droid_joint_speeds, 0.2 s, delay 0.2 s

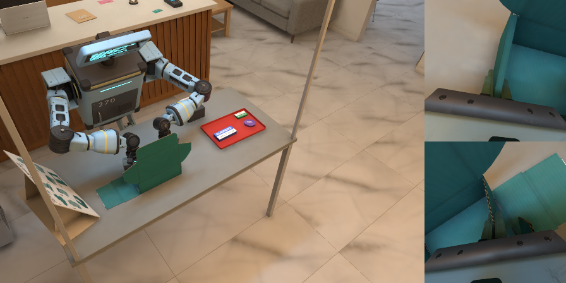R joints 113 22 -111 105 -124 78 -69, 521 -100 856, 43 -14 -89, -33 -94 -1, 3. L joints 100 33 -96 114 48 -80 87, 496 113 849, 42 0 -91, 1 -100 0, 9. Torso joints 430. Base. Camera 1581 -467 2178, -57 44 -70, 58 81 4

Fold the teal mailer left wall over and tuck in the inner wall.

[-0.01, 0.00, -0.01, -0.03, -0.01, -0.02, -0.02, 0.96, 0.00, 0.00, 0.00, 0.00, 0.00, 0.00, 0.00, 0.93, -0.001, 0.000, 0.000, 0.00]
